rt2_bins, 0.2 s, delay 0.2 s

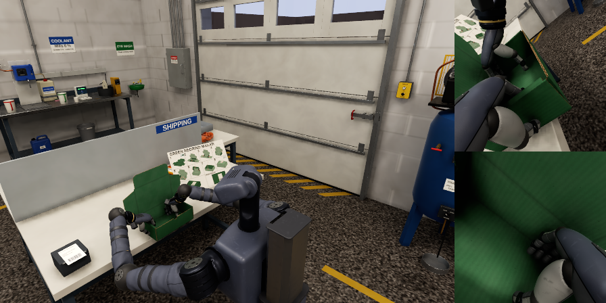R 668 -70 817, 0 0 -100, 100 7 0, 60, tips 15 9 124, 21 84 125, 4 84 125, -13 85 121, -27 86 109. L 626 100 829, 1 -19 -98, -5 98 -19, 3, tips 16 -39 122, 23 -56 124, 5 -57 124, -12 -59 120, -27 -60 109. Base. Camera -471 621 1739, 65 -65 -38, -71 -70 -2

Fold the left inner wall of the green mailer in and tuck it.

0 128 128 128 128 128 128 86 128 128 128 128 128 128 129 129 128 128 128 128 128 128 128 128 128 126 140 129 128 255 128 128 128 128 128 128 128 128 128 128 128 128 128 128 128 128 128 128
